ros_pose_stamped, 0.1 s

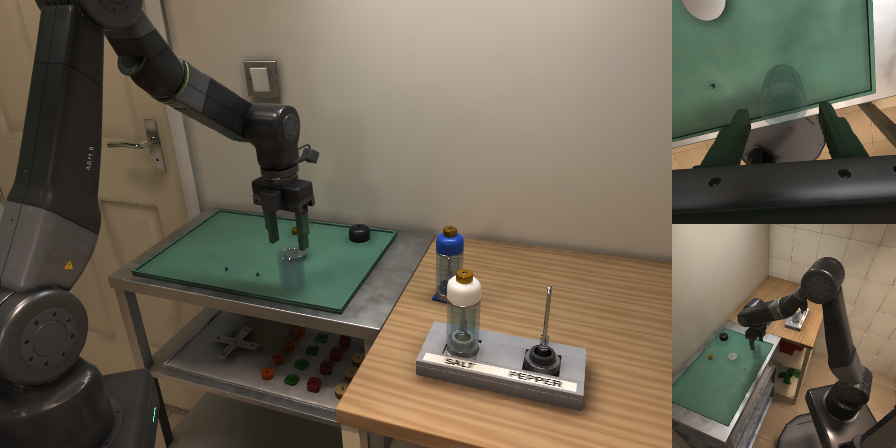R 424 330 117, 0 -1 -100, 71 -70 1, 62. Base. Camera 364 -651 603, 14 89 -43, 98 -19 -7
pose: {position: {x: 0.4244, y: 0.3300, z: 0.1173}, orientation: {x: 0.922, y: 0.387, z: 0.000, w: 0.003}}
gripper: {position: 0.0620}
base: {forward: 0.0000, left: 0.0000, turn_left: 0.000}

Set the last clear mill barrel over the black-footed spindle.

pose: {position: {x: 0.4237, y: 0.3325, z: 0.1176}, orientation: {x: 0.922, y: 0.387, z: 0.000, w: -0.001}}
gripper: {position: 0.0650}
base: {forward: -0.0001, left: 0.0000, turn_left: 0.000}
